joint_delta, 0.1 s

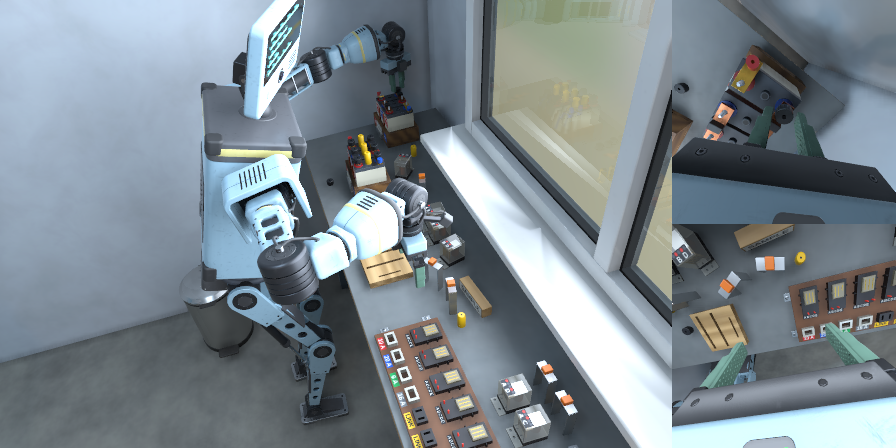R joints 29 104 -6 125 105 -85 32, 333 -436 204, 0 1 -100, 0 -100 -1, 110. L joints 108 44 -80 40 -98 96 -71, 606 511 167, 0 0 -100, 92 39 0, 31. Torso joints 466. Base. Camera 96 -1275 1113, 7 76 -65, 96 -22 -15

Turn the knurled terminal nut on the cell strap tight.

L497500509501494502784500 B500500500
